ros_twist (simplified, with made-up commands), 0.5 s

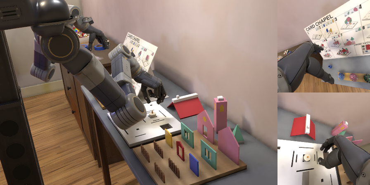R 431 3 93, 2 3 -100, 89 -46 0, 24, tips 15 27 124, 24 66 125, 6 67 125, -10 40 66, -21 39 60. L 331 471 223, 0 0 -100, -91 -43 0, 96, tips 15 12 123, 21 -106 124, 4 -106 125, -13 -107 122, -28 -104 102. Base. Camera -2 -1113 635, 29 88 -39, 93 -35 -9

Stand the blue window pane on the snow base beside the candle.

right_twist: {linear: {x: -0.020, y: -0.235, z: 0.011}, angular: {x: -0.01, y: 0.02, z: 0.29}}
right_gripper: {position: 0.015}
right_thumb: {thumb_x: 0.000, thumb_y: 0.014, thumb_z: 0.000}
right_index: {index_x: -0.001, index_y: -0.018, index_z: 0.000}
right_middle: {middle_x: 0.000, middle_y: -0.017, middle_z: 0.000}
right_ring: {ring_x: 0.000, ring_y: 0.000, ring_z: 0.000}
right_little: {little_x: 0.000, little_y: 0.000, little_z: 0.002}
left_twist: {linear: {x: 0.000, y: -0.001, z: 0.000}, angular: {x: 0.00, y: 0.00, z: 0.00}}
left_gripper: {position: 0.096}
left_thumb: {thumb_x: 0.000, thumb_y: 0.000, thumb_z: 0.000}
left_index: {index_x: 0.000, index_y: 0.000, index_z: 0.000}
left_middle: {middle_x: 0.000, middle_y: 0.000, middle_z: 0.000}
left_ring: {ring_x: 0.000, ring_y: 0.000, ring_z: 0.000}
left_little: {little_x: 0.000, little_y: 0.000, little_z: 0.000}
cmd_vel: {linear: {x: 0.000, y: 0.000}, angular: {z: 0.000}}
